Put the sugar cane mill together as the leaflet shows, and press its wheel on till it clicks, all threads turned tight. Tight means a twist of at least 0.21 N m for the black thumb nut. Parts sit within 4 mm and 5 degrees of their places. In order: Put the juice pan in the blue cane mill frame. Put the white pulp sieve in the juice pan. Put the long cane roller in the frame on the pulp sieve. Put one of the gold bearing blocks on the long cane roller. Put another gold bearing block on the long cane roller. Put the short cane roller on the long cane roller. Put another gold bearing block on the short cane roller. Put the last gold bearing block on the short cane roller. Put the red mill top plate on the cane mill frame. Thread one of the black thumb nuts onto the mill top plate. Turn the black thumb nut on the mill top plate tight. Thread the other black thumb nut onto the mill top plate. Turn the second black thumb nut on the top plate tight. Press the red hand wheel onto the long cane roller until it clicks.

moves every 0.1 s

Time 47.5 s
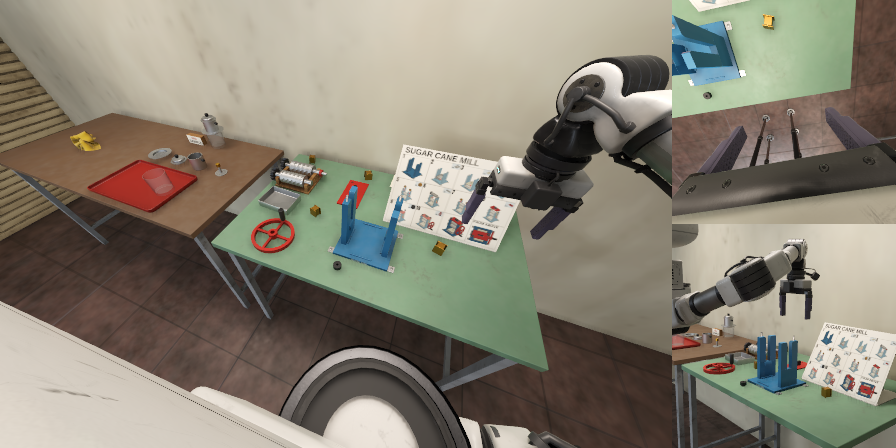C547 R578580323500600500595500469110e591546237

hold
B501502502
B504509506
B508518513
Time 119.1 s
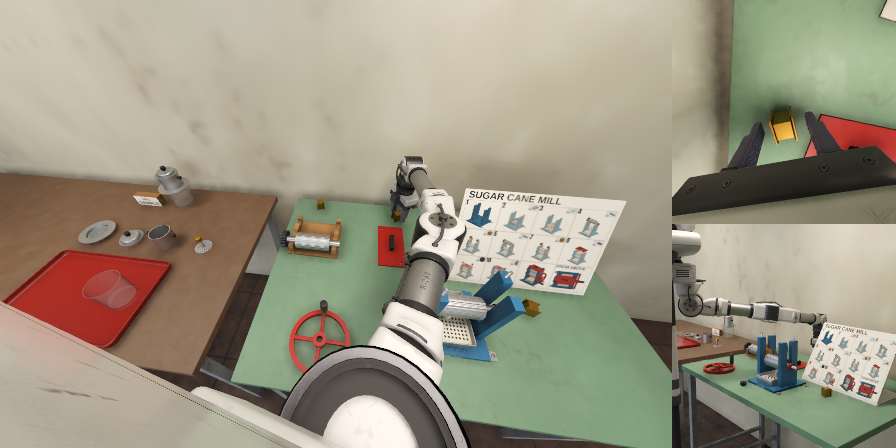C547 R563662413500600500533500405058e553589324

R500500500500500500460
R500500500
R500500500500500500460
R500500500500500500465
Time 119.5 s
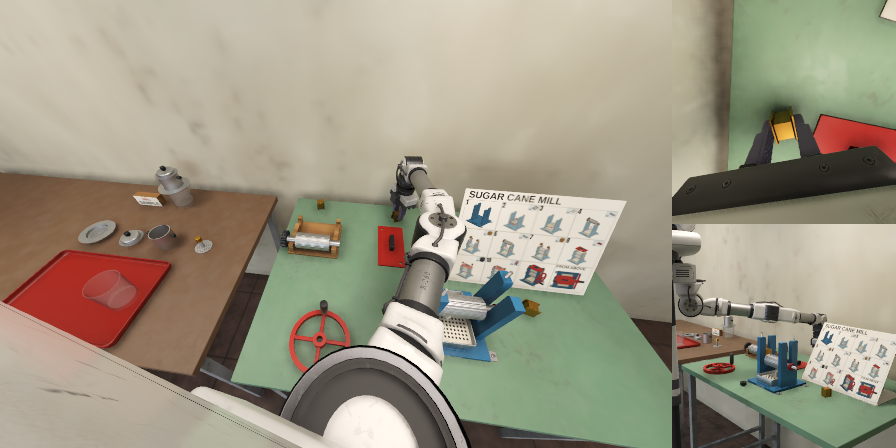C547 R563662413500600500533500405029e553589324

hold
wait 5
R500488499500501500500
R501475497500502500500
R505464487500508500500
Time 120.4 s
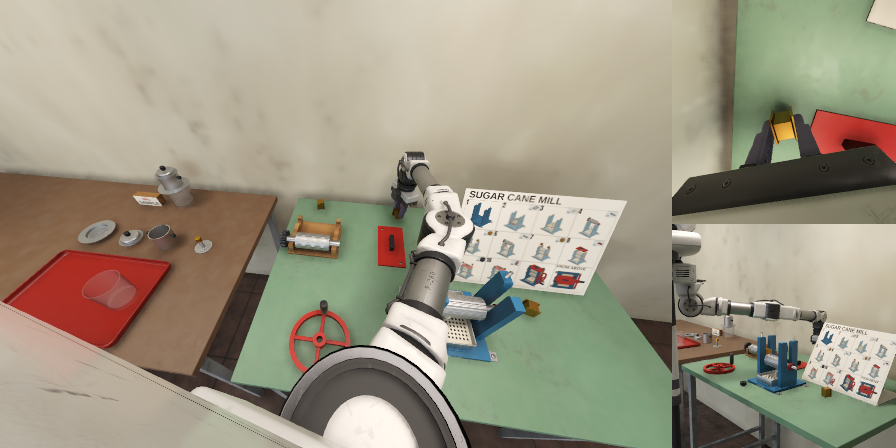C547 R563656412500600500531500405029e555586323

R509462474500515500500
R514462460500522500500
R516463451500528501500
R517464445500531501500
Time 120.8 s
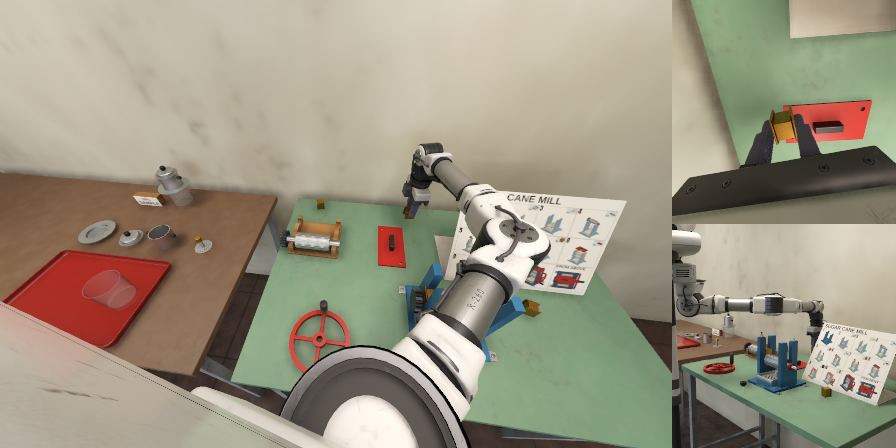C547 R568642396500600501498501400029e574577308

R518464444499532501500
R518464444499532500500
R518464445499532500500
R517463444500532500500
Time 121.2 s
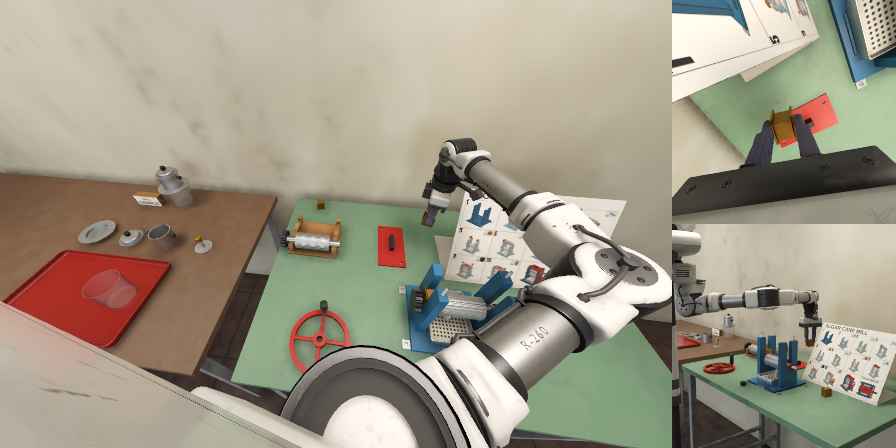C547 R576628374501600500456500410029e588567287

R518463444500532501500
R518464444500532501500
R518464445499532501500e509480445
R518464445499532500500
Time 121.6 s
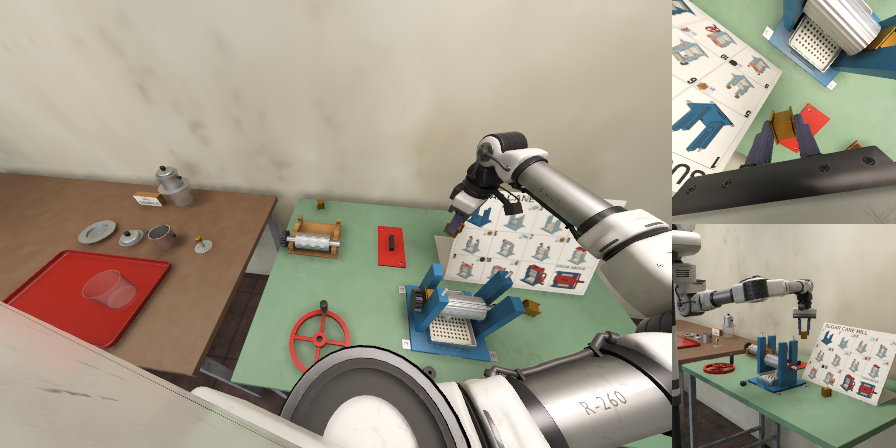C547 R583613352500600500422500438029e593558264

R518464445500532500500
R518465444500532500500
R518468443500532501500
R519476441500531501500
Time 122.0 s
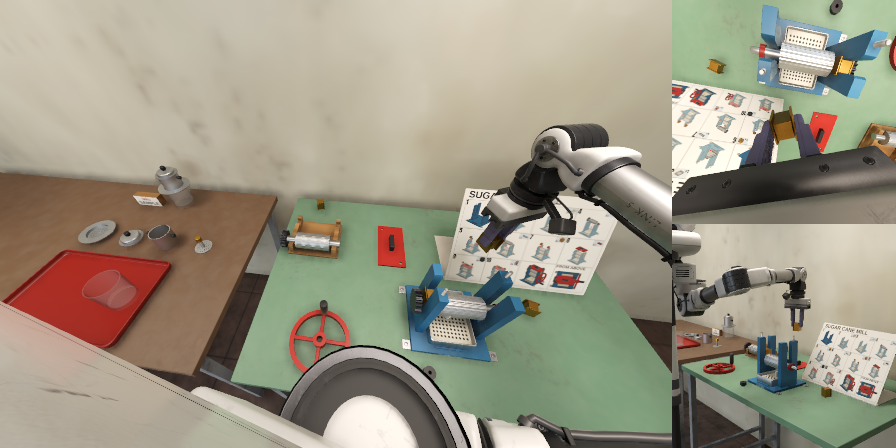C547 R589602332500600500404500472029e592549241

R519486442500530500500
R517497450499526500500
R513505461499520500500
R508513477500512501500
